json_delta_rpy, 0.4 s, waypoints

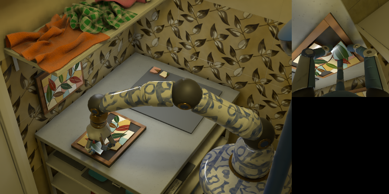R 589 234 39, 15 -6 -99, 93 36 12, 43, tips 0 -31 146, 25 14 146, -26 14 146. Base. Camera -162 1028 1206, 42 -63 -65, -84 -55 -1

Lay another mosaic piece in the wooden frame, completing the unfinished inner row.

{"arm": {"position": {"x": 0.4, "y": -0.2, "z": -6.0}, "thumb": {"thumb_x": 0.0, "thumb_y": -1.2, "thumb_z": 0.1}, "index": {"index_x": 1.0, "index_y": -0.1, "index_z": 0.0}, "middle": {"middle_x": -1.1, "middle_y": -0.1, "middle_z": 0.0}}, "base": {"forward": 0.2, "left": -0.1, "turn_left": 0.0}}
